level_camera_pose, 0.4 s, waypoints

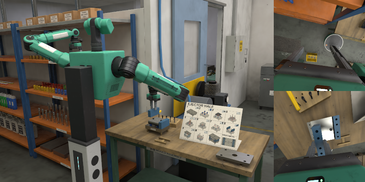R 119 565 1872, 0 100 0, 73 0 -68, 28. L -535 131 2059, 0 100 0, 82 0 -58, 110. Base. Camera 773, -1 22 98, 100 4 0
R530641718500600500573500432028 L366533765500600500582500442110 B500500500

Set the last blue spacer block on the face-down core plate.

R522644729500600501576501434000
